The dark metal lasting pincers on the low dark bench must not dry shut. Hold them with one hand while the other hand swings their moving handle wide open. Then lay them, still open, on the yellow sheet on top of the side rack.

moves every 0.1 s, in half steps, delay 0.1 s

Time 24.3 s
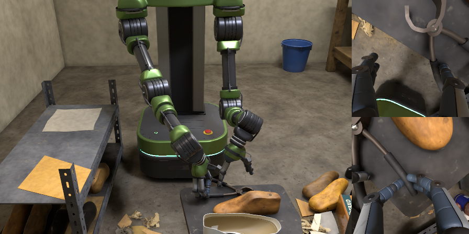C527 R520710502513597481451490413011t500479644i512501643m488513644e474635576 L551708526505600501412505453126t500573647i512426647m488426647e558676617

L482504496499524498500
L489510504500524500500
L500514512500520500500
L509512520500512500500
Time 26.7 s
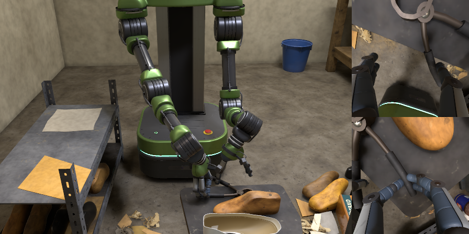C527 R520710502513597481451490413011t500479644i512501643m488511644e474635576 L549709527505600499405504469121t500564650i512426647m488426647e558676616

Lt500490502
Lt500493502
Lt500496501
L504502503t500498500
Ri500484490 L500500496t500499500
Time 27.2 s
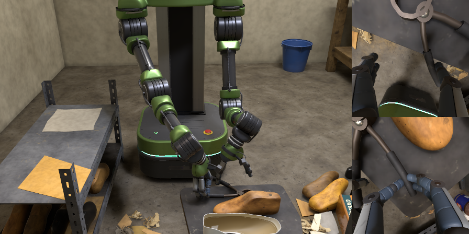C527 R520710502513597481451490413010t500479644i512502643m488511644e474635577 L549709527505600499405505469120t500563650i512426647m488426647e558676615

L497496490t500501499
L497486486t500503499
L499474485t500506498
L503466489t500509497
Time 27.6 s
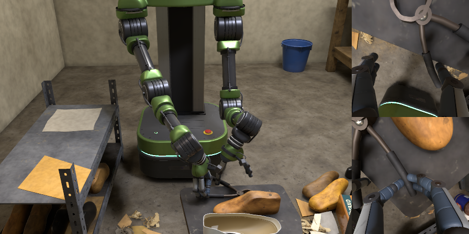C527 R520710502513597481451490413010t500479644i512502643m488512644e474635577 L549708525506600500405506469122t500565649i512426647m488426647e558675614

R495506498 L504464495t500508497
L504474498t500506498
L502484499
hold
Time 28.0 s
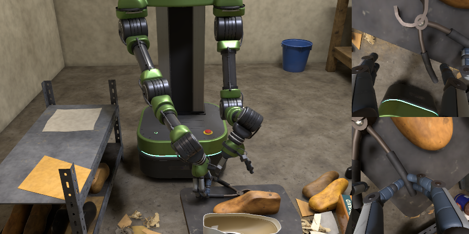C527 R520710502513597481451490413010t500479644i512502643m488512644e474635576 L549702524506600500405506469126t500575646i512426647m488426647e558674611

hold
R493504499
hold
hold
